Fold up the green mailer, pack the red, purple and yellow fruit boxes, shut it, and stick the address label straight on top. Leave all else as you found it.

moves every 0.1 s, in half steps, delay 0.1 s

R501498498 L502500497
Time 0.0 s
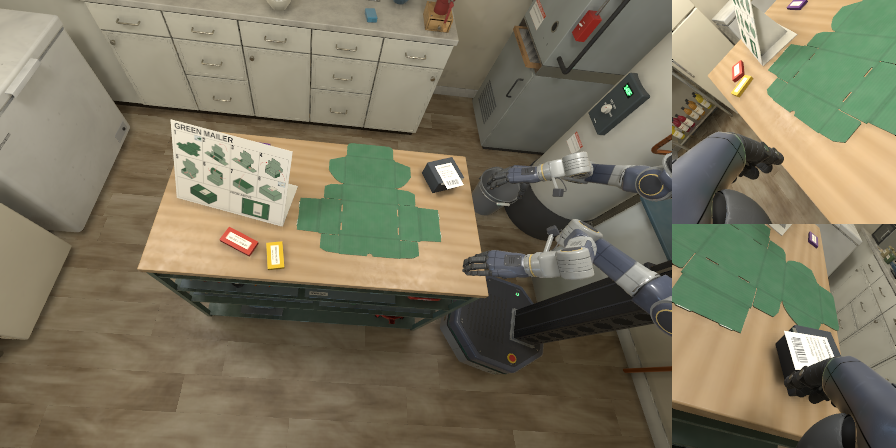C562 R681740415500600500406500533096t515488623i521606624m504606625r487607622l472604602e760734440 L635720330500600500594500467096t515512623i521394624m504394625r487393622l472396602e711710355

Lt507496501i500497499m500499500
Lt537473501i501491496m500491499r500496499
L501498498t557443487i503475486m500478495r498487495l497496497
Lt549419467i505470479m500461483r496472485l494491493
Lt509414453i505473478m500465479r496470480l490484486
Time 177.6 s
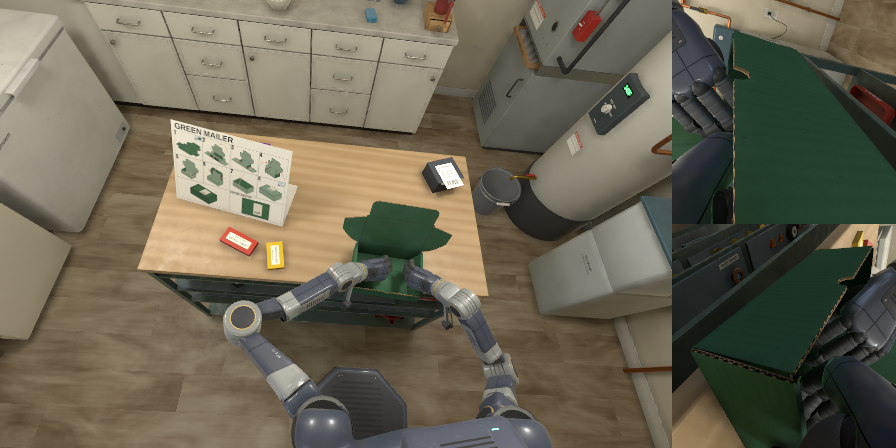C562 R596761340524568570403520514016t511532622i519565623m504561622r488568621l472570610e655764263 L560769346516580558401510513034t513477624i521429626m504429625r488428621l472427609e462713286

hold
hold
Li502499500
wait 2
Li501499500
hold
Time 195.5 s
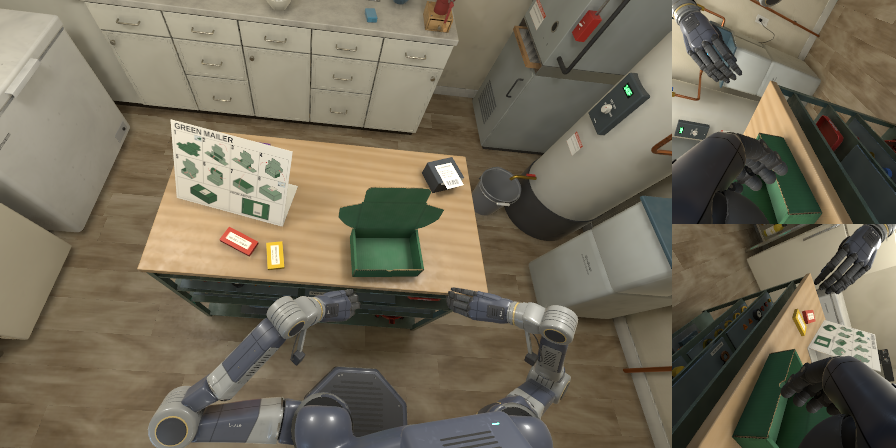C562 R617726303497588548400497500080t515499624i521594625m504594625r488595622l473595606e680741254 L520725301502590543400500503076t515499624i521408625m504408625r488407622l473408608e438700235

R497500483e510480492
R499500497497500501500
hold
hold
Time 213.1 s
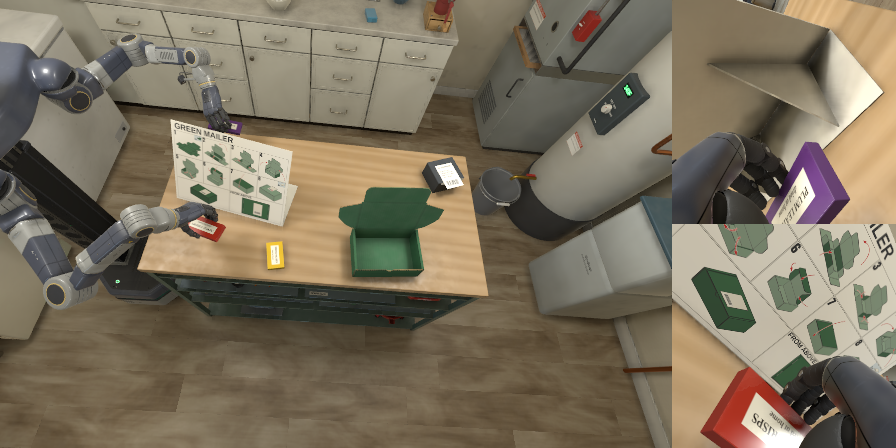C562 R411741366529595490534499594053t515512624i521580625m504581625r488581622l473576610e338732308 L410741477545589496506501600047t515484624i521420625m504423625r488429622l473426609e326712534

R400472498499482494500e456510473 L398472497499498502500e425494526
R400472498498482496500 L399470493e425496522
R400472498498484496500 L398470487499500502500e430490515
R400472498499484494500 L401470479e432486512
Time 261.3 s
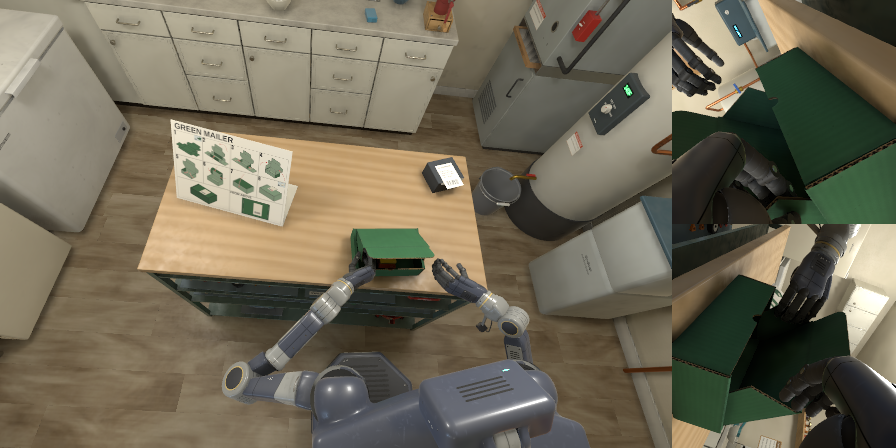C562 R614736337490535593401486495070t515504624i521589625m504589626r488590622l472591608e675765240 L545747348504523597400500504000t515461622i521449625m504449623r488450620l472448609e461752251

R519440503479516524500e550452543
R512442503481518525500e548448544
R504442505481520525500e543450548 Li497526484
R497444505482520527500e535444552
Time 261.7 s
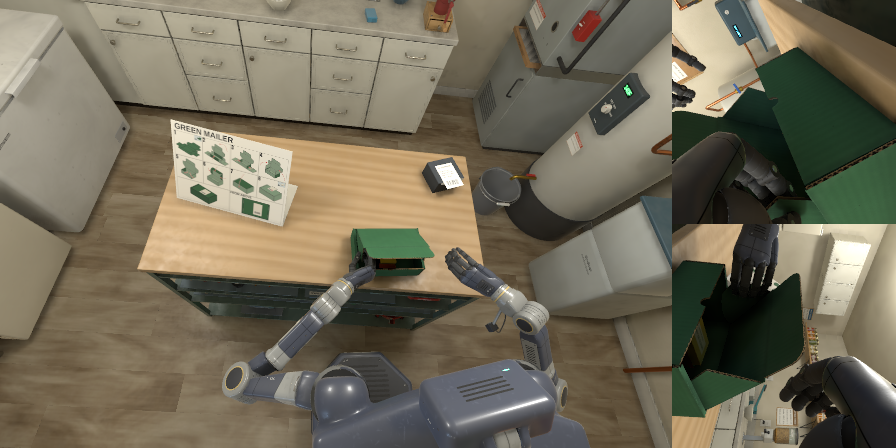C562 R619723338494549587406468511070t515504624i521589625m504589626r488590622l472591608e686755250 L545747348504523597400500504000t515461622i521449625m504449623r488450620l472448609e461752252

R487448506482520527500
R477450506483520525500
R466454508484522523500
R457460510484524523500
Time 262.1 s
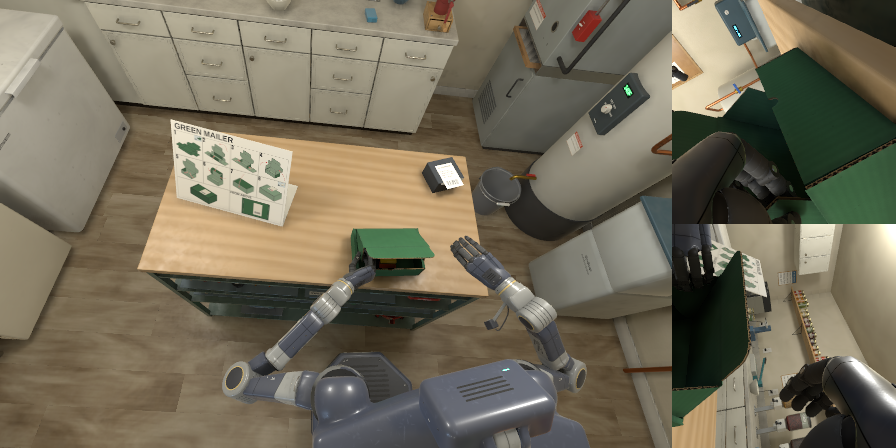C562 R616712340496559580416454530070t515504624i521589625m504589626r488590622l472591608e693741264 L545747348503523597400500504000t515461622i521449625m504449623r488450620l472448609e461752252

R447466510483524525500
R441470513483524525500
R435476514484526523500
R431482517486526522500
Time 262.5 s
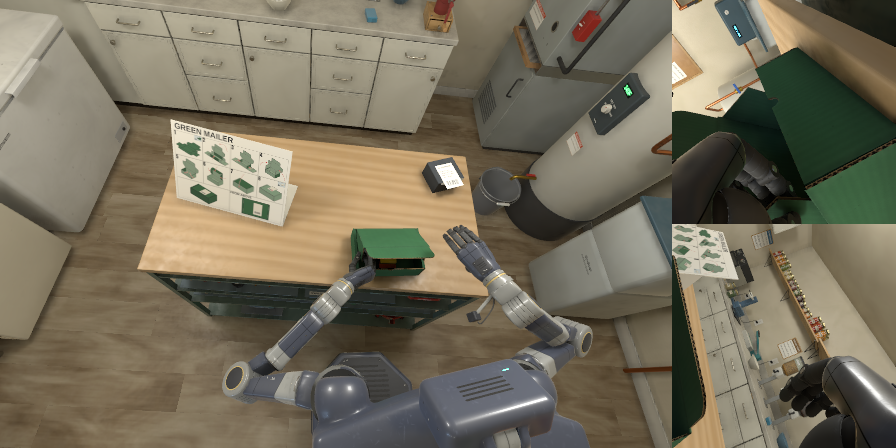C562 R605704342498569572432446550070t515504624i521589625m504589626r488590622l472591608e690724287 L545747348503523597400500504000t515461622i521449625m504449623r488450620l472448609e461752252

R426486520486526522500
R423490521484526520500e412434588
R422494523484526520500e402440574
R424498524484526520500e398458562
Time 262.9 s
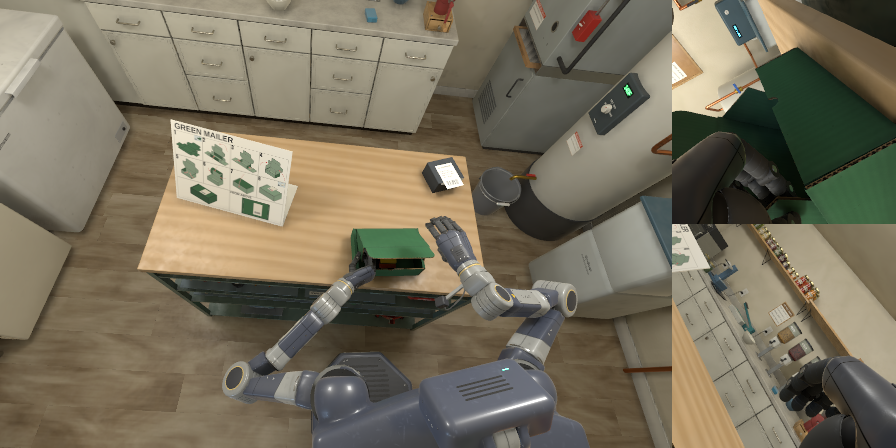C562 R589702347500577564453444568070t515504624i521589625m504589626r488590622l472591608e672708309 L545747348503523597400500504000t515461622i521449625m504449623r488450620l472448609e461752251

R426502525484524520500e400472549
R426504528484524520500e404482539
R429508527486524522500e408490530
R437514523487522520500e423498521
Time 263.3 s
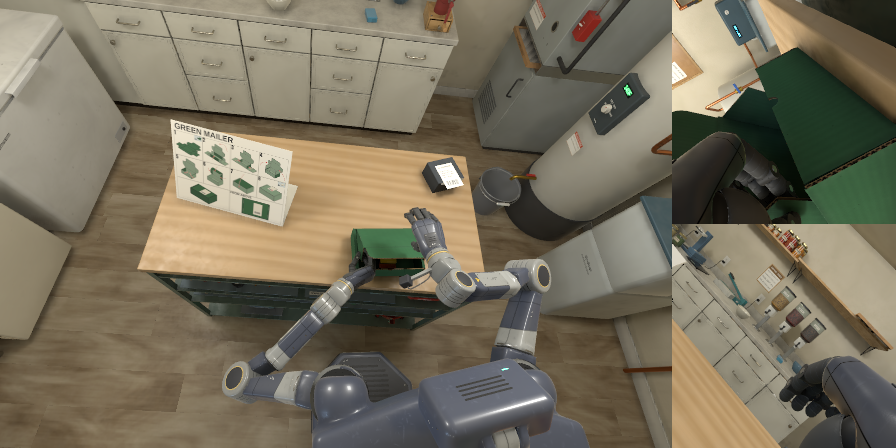C562 R572702352499585553476448582070t515504624i521589625m504589626r488590622l472591608e650701320 L545747348504523597400500504000t515461622i521449625m504449623r488450620l472448609e461752251

R459526511490514515500 Lt503476490m500502500
R481534499496506507500
R498524496
hold
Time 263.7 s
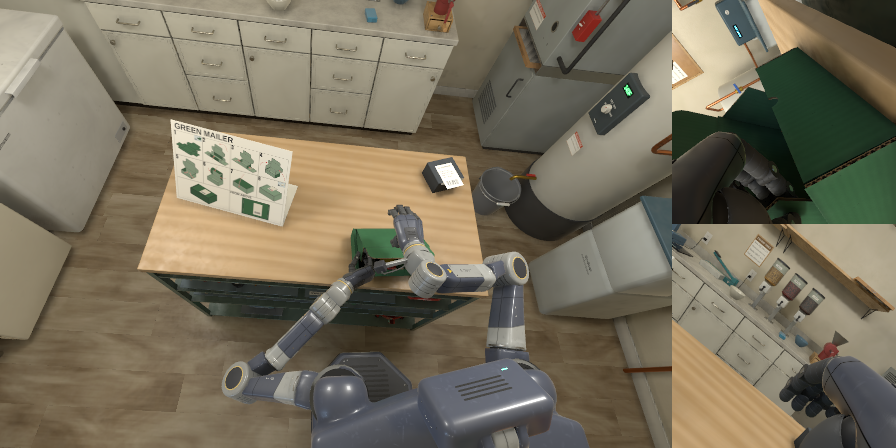C562 R561708355496588547492453588070t515504624i521589625m504589626r488590622l472591608e638703323 L544747348504523597400500504000t515461623i521449625m504449624r488449621l472448609e461752251

hold
hold
Le489484509
R502500497499500502500 Le473458518
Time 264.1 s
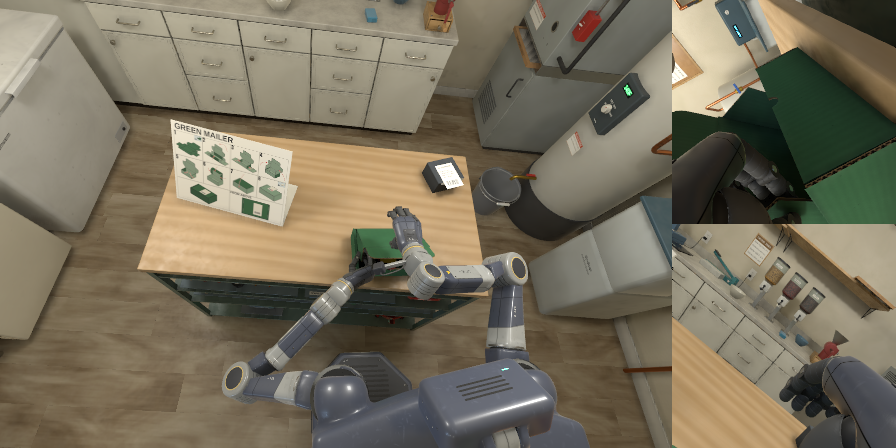C562 R562709355496588547491453588070t515504624i521589625m504589626r488590622l472591608e638703323 L545747348504523597400500504000t515461623i521449625m504449624r488449621l472448609e461752251

Le468444522
Le473444523
R503498499 Le477448523
Le480450523
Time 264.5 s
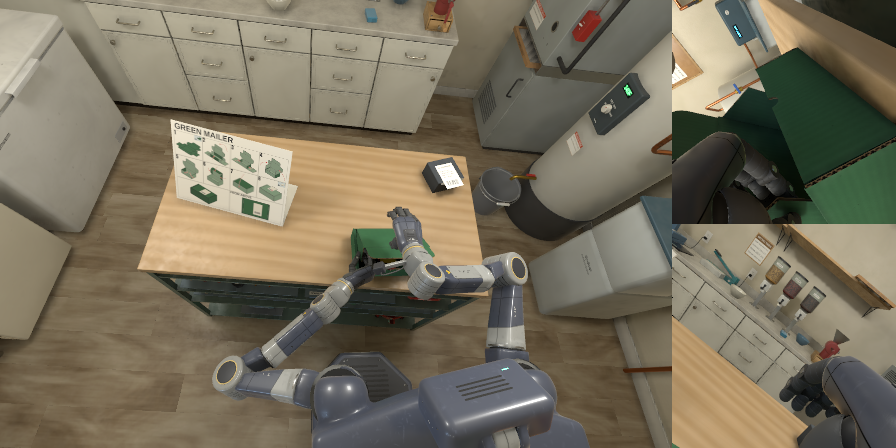C562 R561709355495588546492453588070t515504624i521589625m504589626r488590622l472591608e638703323 L545747348504523597400500504000t515461623i521449625m504449624r488449621l472448609e455742255

Le484452520
Le487456520
Le489458519
Le491458521
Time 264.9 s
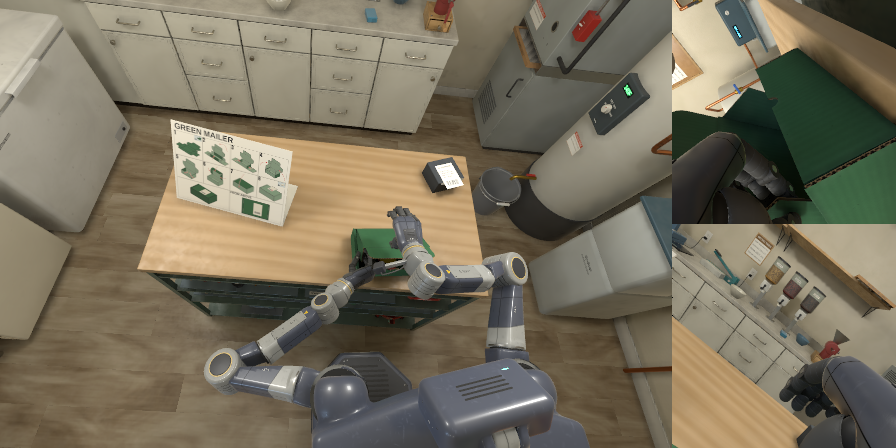C562 R562709355495588546492453588070t515504624i521589625m504589626r488590622l472591608e638703323 L545747348504523597400500504000t515461623i521449625m504449624r488449621l472448609e452733258

Lt502482493i498521489r500502499e494460520
L503500499t501494498i499507497m500501500r500501500
L502498501t500501500i500499500m500499500r500499500l500499500
L502498501t500502500i500498500m500498500r500498500l500497500
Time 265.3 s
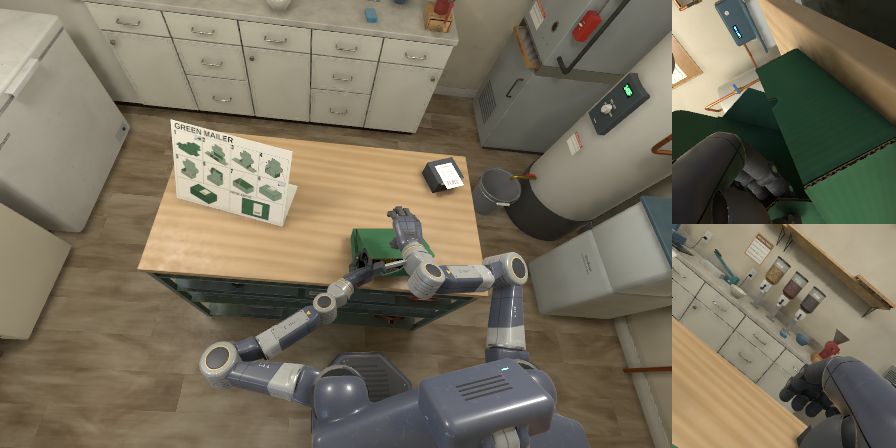C562 R562709355495588546492453588070t515504624i521589625m504589626r488590622l472591608e638703323 L545747348504524597400500504000t515462623i521449625m504449624r488449621l472448609e450726261

Lt500502500i500497500m500496500r500496500l500496500
L503498499500500500500t500503500i500496500m500495500r500495500l500495500
L503498495t501512500i501485500m500487500r500489500l500485500
L503498481t501523500i500477501m500479501r500479501l500477500
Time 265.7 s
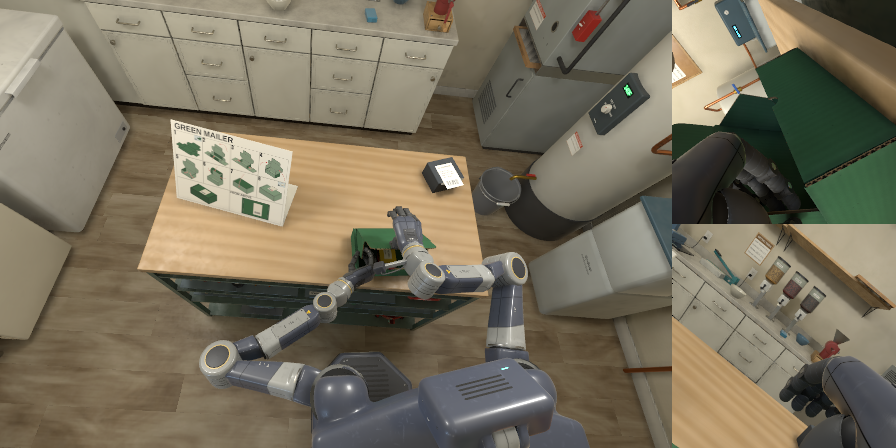C562 R562709355495588546492453588070t515504624i521589625m504589626r488590622l472591608e638703323 L545747349504524597400500504006t514466623i521446625m504445624r488445621l472444609e450725261

L503500463t501529500i500472501m500477501r500475501l500475501
L505500457500502500500t500521501i500478501m500477501r500480501l499478499
L504498462498508499500t500509500i500487499r500486500l501487498
L506500473496518502500i500495499r500491500
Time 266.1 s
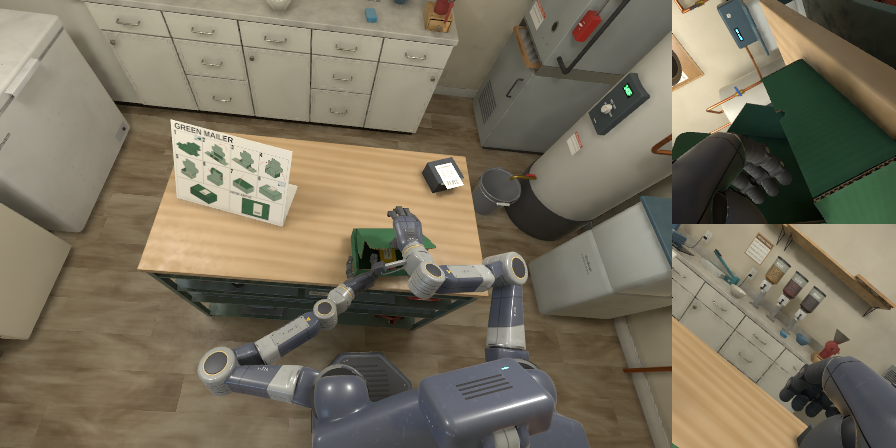C562 R562709355495588546492453588069t515505624i521589625m504589626r488590622l472591608e638703323 L545747342504524597400500504062t515494624i521416626m504418625r488419622l472415610e450727257

L508502481495528504500
L509502487494532501500i500499500l500499500
L509502489494534501500
L509502489493536503500e503440524
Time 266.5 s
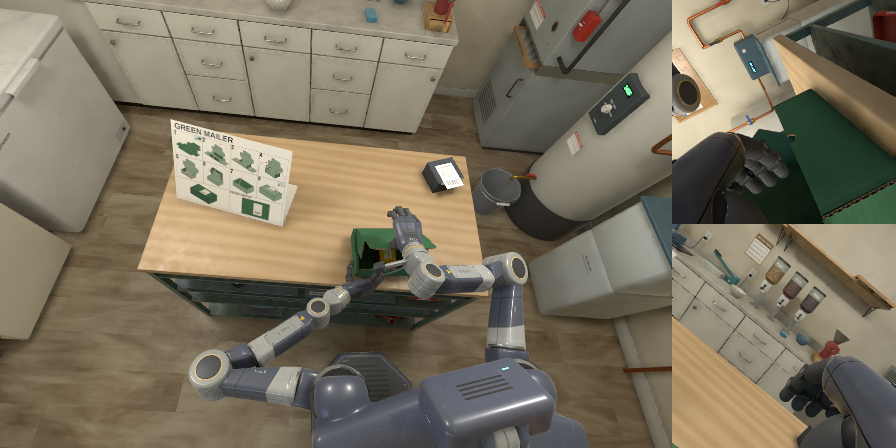C562 R562709355495588546492453588069t515505624i521589625m504589626r488590622l472591608e638703323 L547747338522527594403500523069t515495624i521411625m504411625r488411622l473409608e447715255

L509502489493534503500e505454525
L511502491493534503500
L511502495494534501500
L512502503497534501500
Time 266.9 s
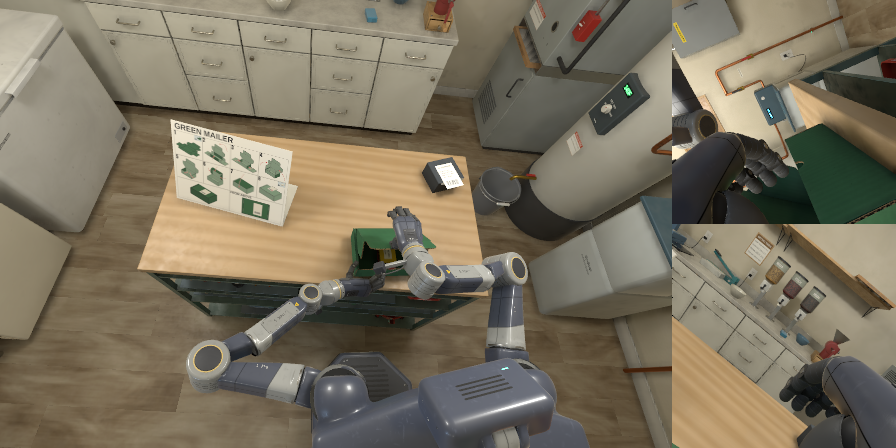C562 R562709355495588546492453588069t515505624i521589625m504589626r488590622l472591608e638703323 L550748335545533583412500548070t515496624i521411625m504411625r488411622l473408608e448704260

L513504509499534502500
L514506514499532502500
L513510513500526500500
L509516508500514500500
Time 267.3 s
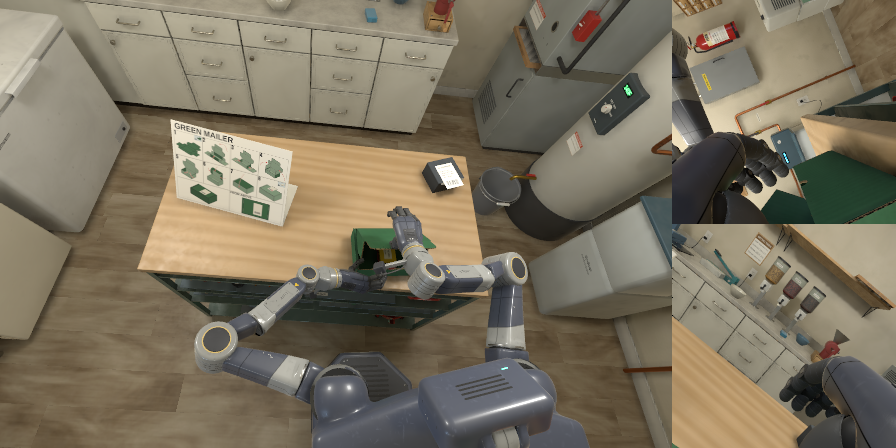C562 R562709355495588546492453588069t515505624i521589625m504589626r488590622l472591608e638703323 L553749337564534569427500568070t515496624i521411625m504411625r488411622l473408608e451701270

L504522505
L502524504
L502522504
L502516501
